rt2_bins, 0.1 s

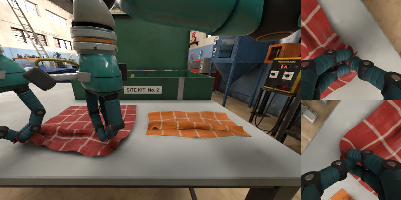R 367 84 36, 2 2 -100, 72 69 3, 0, tips 0 -1 142, 12 3 145, -12 2 145. L 366 264 35, 2 -1 -100, -73 68 -2, 0, tips 0 6 143, 12 -8 144, -12 -7 145. Base. Head 0 20. Camera 186 0 172, 94 0 -34, 0 -100 0

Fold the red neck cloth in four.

0 128 127 130 127 127 127 255 128 128 128 128 128 128 128 128 128 128 128 130 128 128 128 255 128 128 128 128 128 128 128 128 128 128 128 128 128 128
